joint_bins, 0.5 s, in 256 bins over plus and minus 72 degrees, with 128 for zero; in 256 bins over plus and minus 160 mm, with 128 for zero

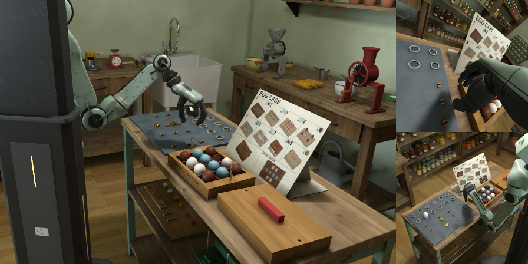R joints 60 10 121 -24 -100 30, 273 -461 133, -1 0 -100, -18 -98 0, 46, tips 20 23 149, 31 89 150, 9 89 150, -14 48 80. Torso joints 709. Base. Camera -1223 -587 674, 93 6 -37, 8 -100 4

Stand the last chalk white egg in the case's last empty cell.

104 141 109 117 125 148 102 128 128 128 128 128 128 128 128 128 128 128 128 128 128 128 128
